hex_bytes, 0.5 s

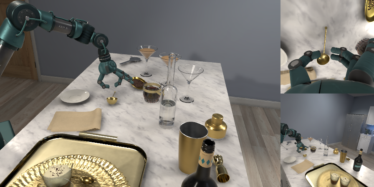R -126 585 1189, 25 96 -9, 96 -24 14, 26, tips 0 -27 128, 35 102 129, 12 17 131, -12 16 130, -35 102 129. Camera 645, 1 46 89, 100 -3 0

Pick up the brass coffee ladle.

88281D8926E264C91FE008008397FF8008008008007EE7F98007F47F9800800800
